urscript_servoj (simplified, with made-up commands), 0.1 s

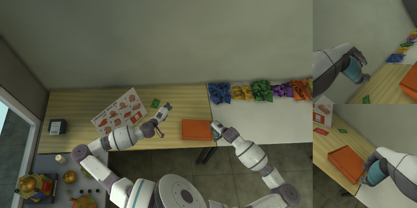R joints 81 54 -68 115 58 -63 30, 676 -144 1003, -2 1 -100, 86 51 -1, 24, tips 22 36 153, 30 81 155, 6 80 155. L joints 61 67 -52 130 10 -46 66, 694 217 1108, 59 -15 -79, -77 20 -61, 38, tips 21 -29 153, 30 -87 155, 6 -87 154. Torso joints 513. Base. Camera -18 67 2578, 45 15 -88, 29 -96 -1
right: servoj([1.4080, 0.9354, -1.1891, 2.0086, 1.0209, -1.1051, 0.5299])
right: rq_move(204)
right: set_thumb([0.022, 0.036, 0.153])
right: set_index([0.030, 0.081, 0.155])
right: set_middle([0.006, 0.080, 0.155])
left: servoj([1.0647, 1.1703, -0.9067, 2.2681, 0.1812, -0.8089, 1.1601])
left: rq_move(175)
left: set_thumb([0.021, -0.029, 0.153])
left: set_index([0.030, -0.087, 0.155])
left: set_middle([0.006, -0.087, 0.154])
set_torso([0.513])
set_base([0.000, 0.000, 0.0000])

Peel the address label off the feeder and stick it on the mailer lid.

right: servoj([1.4076, 0.9336, -1.1897, 2.0061, 1.0201, -1.1049, 0.5299])
right: rq_move(203)
left: servoj([1.0638, 1.1688, -0.9070, 2.2655, 0.1793, -0.8066, 1.1603])
left: rq_move(173)
left: set_middle([0.006, -0.087, 0.155])
set_base([0.001, 0.000, 0.0022])
